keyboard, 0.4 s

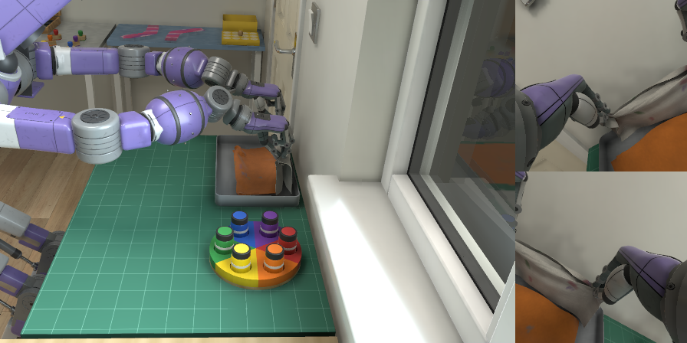R 101 600 1146, 43 90 2, 90 -43 5, 0, tips 16 31 123, 23 44 124, 7 44 124, -10 43 56. L 91 600 1345, 43 90 2, -90 44 -5, 0, tips 16 -40 123, 25 -49 125, 6 -43 123, -11 -43 56. Base. Camera 722, 3 50 87, 100 -5 0

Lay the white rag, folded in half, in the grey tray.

R> a45 f43 s2 j1 L> a45 f42 s2 j2
